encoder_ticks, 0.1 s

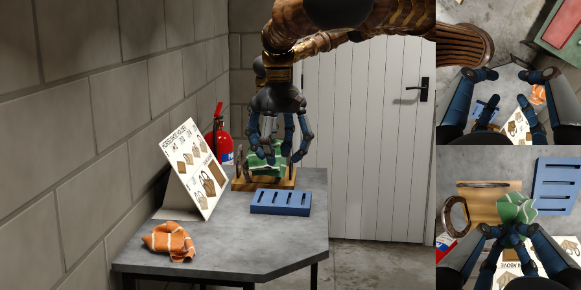R joints 73 85 -108 108 79 -74 -9, 591 -452 191, 0 0 -100, 70 71 0, 5, tips 0 -13 179, 14 3 179, 2 12 179, -14 1 181. L joints 59 97 -99 137 88 -81 -29, 475 220 332, -1 3 -100, 29 96 2, 65, tips 0 43 179, 42 0 178, 0 -42 179, -42 0 178. Torso joints 490. Base. Camera 364 1432 682, 20 -94 -26, -98 -20 -3
2882,3016,814,3274,2951,1208,1951,5,0,-13,179,14,3,179,2,12,179,-14,1,181,2718,3151,926,3606,3054,1131,1715,65,0,43,179,42,0,178,0,-42,179,-42,0,178,490,0,0,2048

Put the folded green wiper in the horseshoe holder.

2883,3011,785,3244,2912,1217,1935,0,0,-3,174,0,0,171,0,-2,171,5,0,171,2718,3151,927,3605,3055,1130,1714,65,0,43,179,42,0,179,0,-43,179,-42,0,179,490,0,0,2048
